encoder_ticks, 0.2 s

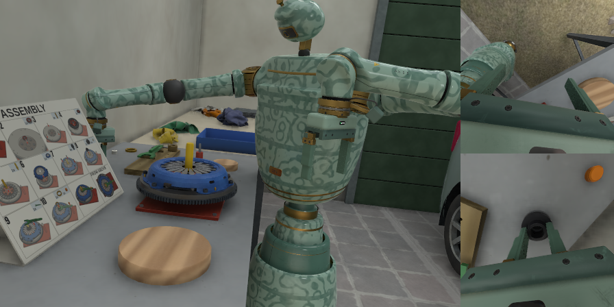R joints 85 34 -80 44 111 -99 -49, 629 -384 34, 1 1 -100, 100 -2 1, 33. L joints 116 82 -98 124 136 -117 -6, 374 363 191, 1 1 -100, 100 3 1, 110. Torso joints 286. Base. Camera 995 839 386, -59 -77 -23, -80 59 9
3017,2436,1141,2546,3310,917,1491,33,3372,2982,928,3465,3596,714,1977,110,286,0,0,2048

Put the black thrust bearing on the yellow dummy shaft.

3020,2438,1142,2551,3312,912,1496,0,3372,2982,928,3465,3596,714,1977,110,286,0,0,2048
